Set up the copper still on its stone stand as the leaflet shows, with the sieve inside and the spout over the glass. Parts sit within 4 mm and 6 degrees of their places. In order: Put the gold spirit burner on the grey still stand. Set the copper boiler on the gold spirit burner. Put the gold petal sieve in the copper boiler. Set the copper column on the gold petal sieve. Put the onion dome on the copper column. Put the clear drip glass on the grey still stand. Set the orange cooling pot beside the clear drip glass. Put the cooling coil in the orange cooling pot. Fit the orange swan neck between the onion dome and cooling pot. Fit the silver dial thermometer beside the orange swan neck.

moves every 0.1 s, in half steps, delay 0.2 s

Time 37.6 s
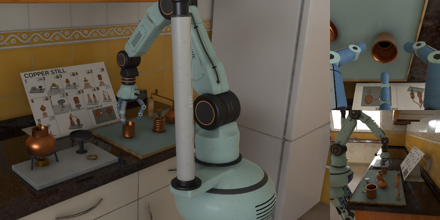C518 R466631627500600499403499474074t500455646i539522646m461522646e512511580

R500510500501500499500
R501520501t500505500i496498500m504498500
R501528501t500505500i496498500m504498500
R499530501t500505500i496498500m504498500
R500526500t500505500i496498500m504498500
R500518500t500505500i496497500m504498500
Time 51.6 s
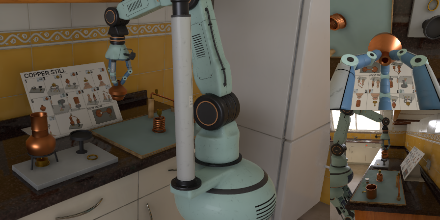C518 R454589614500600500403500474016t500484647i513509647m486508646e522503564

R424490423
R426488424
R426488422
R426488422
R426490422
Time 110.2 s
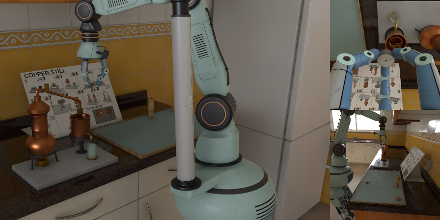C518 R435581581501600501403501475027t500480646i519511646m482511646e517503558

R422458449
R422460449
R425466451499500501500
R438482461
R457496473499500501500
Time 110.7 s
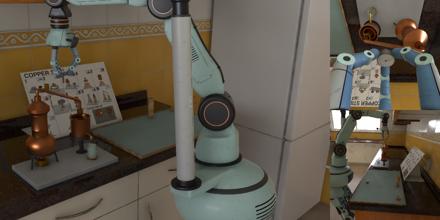C518 R413570566501600501403501475027t500480646i519511646m482511646e499510556

R478502488
Rt500507497i490494495m507496497
hold
hold
hold
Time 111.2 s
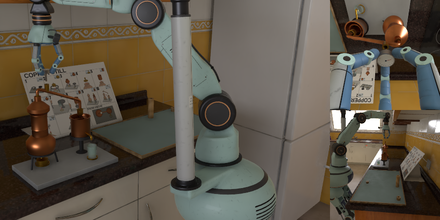C518 R403568559501600500403501475027t500480646i519511646m482511646e489517554

R500504500502500504500
R503508500502500507500
R504510498503500506500
R503510500
R500510500
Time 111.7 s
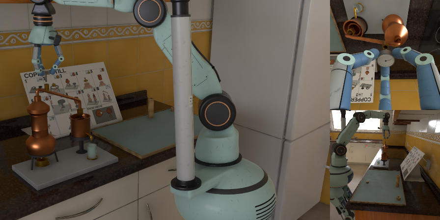C518 R403568560498600501403498475027t500480646i519512646m482511646e491515554

R499512501
R499512501
R500512500
R501510499
R500510500
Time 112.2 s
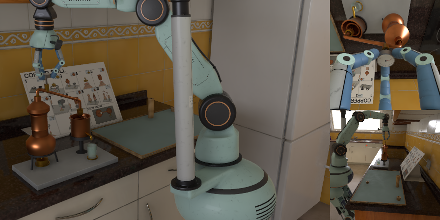C518 R403572560497600502403497475027t500480646i519512646m482511646e492514554

R500510500
R500508500
hold
hold
R500500500t500504499i495496498m504498499
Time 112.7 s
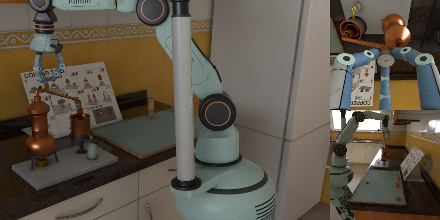C518 R404574560497600502403497475027t500480646i519512646m481511646e493514554

R500498500t500501500i499500500m501500500
Rt500498500i502501500m498501500
R500494500t500496500i503502500m497502500
R500480500t500490500i508504500m492504500
R501464499t500484500i513507500m487507500
R513454498t500488500i509505500m490506500
R527454498i505503500
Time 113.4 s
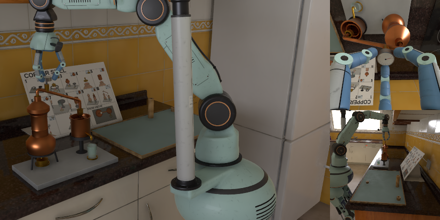C518 R404572560497600502403497475037t500474647i523514646m478513646e493514554

R555464497
R580478493i501500500
R590490492m499500500
R592496490500500500500
R590500492
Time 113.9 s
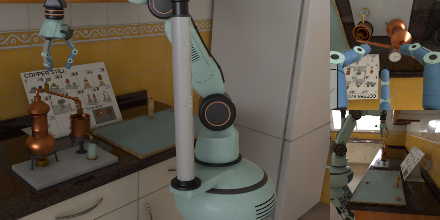C518 R415562559497600502403497475059t500462647i532519647m468519646e504508553

R587500492
R568500492
R547500494
R523500497
hold
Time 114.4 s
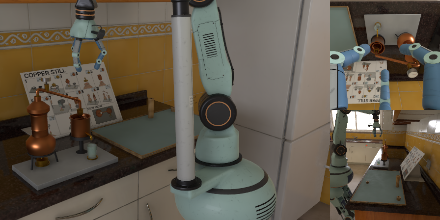C518 R438562557496600502403496475060t500462647i533519647m467519646e528499552

hold
R499500501
hold
hold
hold
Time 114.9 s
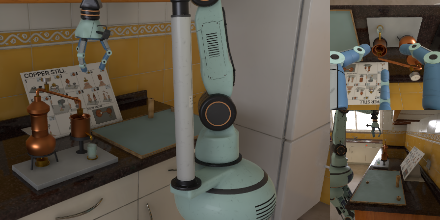C518 R441562556496600502403497475060t500462647i533519647m467519646e530499552

hold
hold
hold
hold
hold
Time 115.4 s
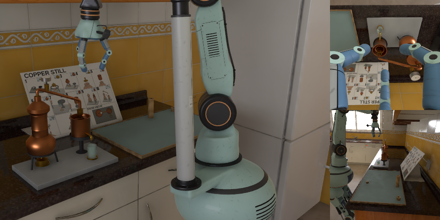C518 R441562556497600502403497475060t500462647i533519647m467519646e530499552

hold
hold
hold
hold
hold
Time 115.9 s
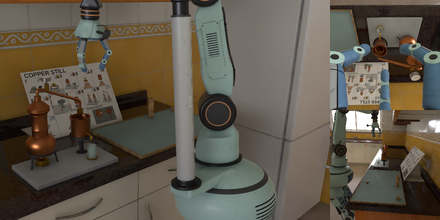C518 R441562556497600502403497475060t500462647i533519647m467519646e530499552

done
